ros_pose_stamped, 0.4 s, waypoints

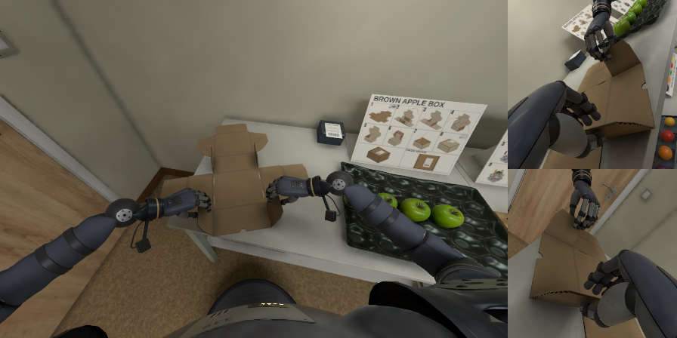R 417 -119 67, 11 38 -92, 28 88 40, 17, tips 14 30 125, 22 62 126, 4 62 125, -13 63 122, -28 65 109. L 406 133 69, 15 -36 -92, -34 85 -39, 17, tips 15 -30 125, 21 -62 125, 4 -62 125, -12 -63 121, -28 -65 109. Camera 126 -9 609, 64 -7 -77, -12 -99 0
right_pose: {position: {x: 0.4168, y: -0.1186, z: 0.0675}, orientation: {x: 0.149, y: 0.968, z: 0.201, w: 0.027}}
right_gripper: {position: 0.0171}
right_thumb: {thumb_x: 0.0145, thumb_y: 0.0302, thumb_z: 0.1246}
right_index: {index_x: 0.0216, index_y: 0.0625, index_z: 0.1258}
right_middle: {middle_x: 0.0042, middle_y: 0.0622, middle_z: 0.1252}
right_ring: {ring_x: -0.0127, ring_y: 0.0630, ring_z: 0.1217}
right_little: {little_x: -0.0280, little_y: 0.0646, little_z: 0.1092}
left_pose: {position: {x: 0.4059, y: 0.1331, z: 0.0686}, orientation: {x: -0.186, y: 0.962, z: -0.196, w: 0.040}}
left_gripper: {position: 0.0169}
left_thumb: {thumb_x: 0.0147, thumb_y: -0.0304, thumb_z: 0.1247}
left_index: {index_x: 0.0213, index_y: -0.0624, index_z: 0.1255}
left_middle: {middle_x: 0.0037, middle_y: -0.0621, middle_z: 0.1249}
left_ring: {ring_x: -0.0124, ring_y: -0.0630, ring_z: 0.1214}
left_little: {little_x: -0.0278, little_y: -0.0647, little_z: 0.1095}

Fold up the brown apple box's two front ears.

right_pose: {position: {x: 0.4144, y: -0.0481, z: 0.0643}, orientation: {x: 0.151, y: 0.968, z: 0.197, w: 0.026}}
right_gripper: {position: 0.0149}
right_thumb: {thumb_x: 0.0152, thumb_y: 0.0326, thumb_z: 0.1237}
right_index: {index_x: 0.0206, index_y: 0.0623, index_z: 0.1251}
right_middle: {middle_x: 0.0042, middle_y: 0.0623, middle_z: 0.1252}
right_little: {little_x: -0.0279, little_y: 0.0647, little_z: 0.1092}
left_pose: {position: {x: 0.4090, y: 0.0630, z: 0.0640}, orientation: {x: -0.188, y: 0.962, z: -0.192, w: 0.038}}
left_gripper: {position: 0.0156}
left_thumb: {thumb_x: 0.0151, thumb_y: -0.0316, thumb_z: 0.1244}
left_index: {index_x: 0.0213, index_y: -0.0622, index_z: 0.1254}
left_little: {little_x: -0.0276, little_y: -0.0648, little_z: 0.1094}
